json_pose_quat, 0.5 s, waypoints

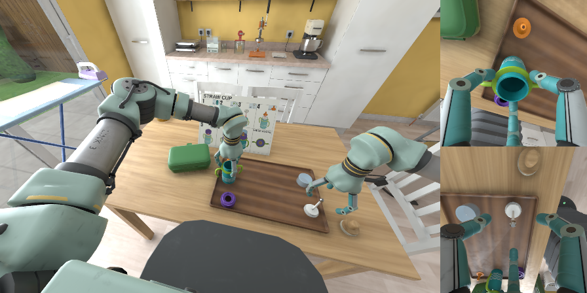R 429 -292 134, 0 0 -100, -87 49 0, 86, tips 0 -51 146, 44 26 147, -44 26 147. L 514 59 103, 0 0 -100, 81 -59 0, 66, tips 0 39 146, 37 -21 147, -35 -21 147. Base. Camera 107 16 609, 71 15 -69, 21 -98 0
{"right": {"position": [0.429, -0.292, 0.134], "rotation": [0.000, 0.505, -0.863, 0.000], "gripper": 0.086, "thumb": [0.000, -0.051, 0.146], "index": [0.044, 0.026, 0.147], "middle": [-0.044, 0.026, 0.147]}, "left": {"position": [0.514, 0.059, 0.103], "rotation": [0.001, 0.891, 0.454, 0.000], "gripper": 0.066, "thumb": [0.000, 0.039, 0.146], "index": [0.037, -0.021, 0.147], "middle": [-0.035, -0.021, 0.147]}, "base": [0.000, 0.000, 0.000]}

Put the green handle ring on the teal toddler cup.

{"right": {"position": [0.430, -0.291, 0.124], "gripper": 0.082, "thumb": [0.000, -0.047, 0.146], "index": [0.041, 0.024, 0.147], "middle": [-0.041, 0.024, 0.147]}, "left": {"position": [0.515, 0.059, 0.099], "gripper": 0.051, "thumb": [0.000, 0.033, 0.145], "index": [0.027, -0.016, 0.145], "middle": [-0.027, -0.016, 0.145]}}
